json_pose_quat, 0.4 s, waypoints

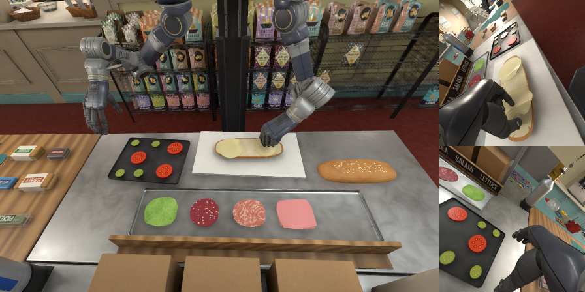R 400 -434 156, 0 0 -100, 100 -9 0, 96, tips 15 -12 123, 21 106 124, 4 106 125, -13 107 122, -28 104 102. L 415 140 52, 0 0 -100, -25 97 0, 14, tips 15 -26 124, 15 -68 125, 7 -43 70, -10 -41 64, -21 -39 58. Base. Camera 941 6 617, -67 -7 -74, -5 100 -5
{"right": {"position": [0.400, -0.434, 0.156], "rotation": [0.001, -0.738, -0.675, -0.001], "gripper": 0.096, "thumb": [0.015, -0.012, 0.123], "index": [0.021, 0.106, 0.124], "middle": [0.004, 0.106, 0.125], "ring": [-0.013, 0.107, 0.122], "little": [-0.028, 0.104, 0.102]}, "left": {"position": [0.415, 0.140, 0.052], "rotation": [0.001, 0.126, -0.992, 0.001], "gripper": 0.014, "thumb": [0.015, -0.026, 0.124], "index": [0.015, -0.068, 0.125], "middle": [0.007, -0.043, 0.070], "ring": [-0.010, -0.041, 0.064], "little": [-0.021, -0.039, 0.058]}, "base": [0.000, 0.000, 0.000]}

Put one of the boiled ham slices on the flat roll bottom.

{"right": {"position": [0.399, -0.434, 0.156]}, "left": {"position": [0.414, 0.145, 0.053], "rotation": [0.002, 0.126, -0.992, 0.001], "gripper": 0.017, "thumb": [0.015, -0.023, 0.125], "index": [0.015, -0.069, 0.125], "middle": [0.006, -0.043, 0.072], "ring": [-0.010, -0.040, 0.066], "little": [-0.021, -0.039, 0.060]}}
